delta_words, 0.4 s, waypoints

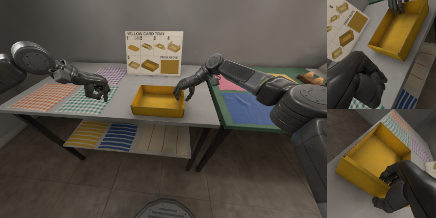R 98 386 459, -10 100 1, -99 -10 8, 33, tips 14 23 125, 21 71 125, 4 71 125, -13 71 121, -28 73 109. L -257 299 358, -1 100 -1, -65 -2 -76, 0, tips 21 -44 80, 18 -48 125, 6 -44 75, -10 -40 66, -22 -38 60. Base. Head 6 36. Camera 1267, -1 71 70, 100 2 0

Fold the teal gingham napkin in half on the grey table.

R right 8 up 74 near 6 cw 2 close 1t500500500i500500500m500500500r500500500l500500500 L right 0 tipaway 0t500500500i500500500m500500499r500500500l501499501 B500500500
